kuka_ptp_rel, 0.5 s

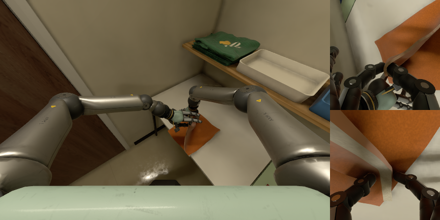R joints 76 15 -120 54 -55 0 74, 630 -206 777, 9 -10 -99, 48 88 -5, 27, tips 0 -24 145, 23 100 131, 0 21 147, -23 103 129. L joints 71 23 -100 95 -28 2 66, 483 -143 937, 0 -76 -65, -6 65 -76, 0, tips 0 12 146, 23 -78 145, 0 -5 147, -23 -78 145. Torso joints 824. Base. Head 0 53. Camera 131 0 1543, 60 0 -80, 0 -100 0

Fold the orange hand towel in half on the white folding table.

R: PTP_REL {A1 0.28, A2 3.87, A3 0.93, A4 4.66, A5 2.50, A6 -1.72, A7 0.05}
R: GRIP(10.2)
R: SET_thumb({thumb_x 0.0, thumb_y 6.5, thumb_z 0.0})
R: SET_middle({middle_x 0.0, middle_y -6.7, middle_z 0.0})
